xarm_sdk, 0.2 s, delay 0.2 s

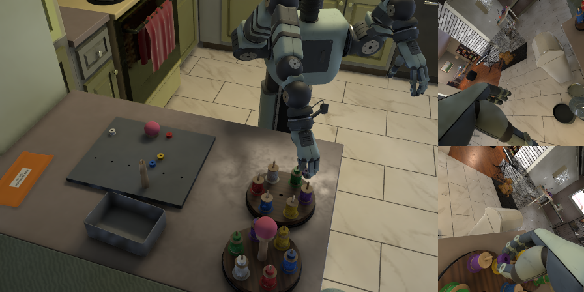R 618 -129 137, -1 0 -100, 99 14 -1, 14, tips 13 26 104, 21 52 106, 5 53 105, -8 36 49. L 447 168 280, 0 0 -100, -96 -29 0, 81, tips 13 10 103, 18 -89 104, 3 -89 105, -11 -90 102. Base. Camera 1383 -436 910, -75 7 -66, 9 100 0
right.set_servo_cartesian([618.2, -128.6, 137.3, -179.6, 0.0, 98.0])
right.set_gripper_position(150)
right.move_thumb(12.9, 25.8, 104.3)
right.move_index(20.6, 52.0, 105.5)
right.move_middle(5.5, 53.2, 105.4)
right.move_ring(-8.4, 35.8, 48.8)
left.set_servo_cartesian([446.6, 168.3, 280.1, 180.0, -0.2, -73.0])
left.set_gripper_position(850)
left.move_thumb(12.6, 10.3, 103.3)
left.move_index(17.7, -89.0, 104.3)
left.move_middle(3.4, -89.5, 105.3)
left.move_ring(-10.6, -90.1, 102.1)
base.move(0.0, 0.0, 0.0)

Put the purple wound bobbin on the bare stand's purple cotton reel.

right.set_servo_cartesian([625.6, -116.2, 129.4, -180.0, 0.2, 99.0])
right.set_gripper_position(5)
right.move_thumb(13.7, 32.7, 103.1)
right.move_index(19.9, 48.5, 104.6)
right.move_middle(5.4, 49.5, 104.2)
right.move_ring(-8.3, 35.9, 48.7)
left.set_servo_cartesian([446.3, 168.7, 280.2, 180.0, -0.2, -73.0])
base.move(0.1, 0.0, 0.0)
